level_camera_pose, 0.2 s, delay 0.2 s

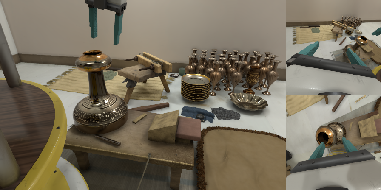R -126 113 632, -17 96 24, 93 24 -29, 70. L -612 39 668, 58 52 63, 72 3 -69, 110. Camera 625, -1 47 89, 100 2 0
R469528408483596524593524471070 L347510417558552563572503431110

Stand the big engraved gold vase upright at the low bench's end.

R469528408482595524593524471070
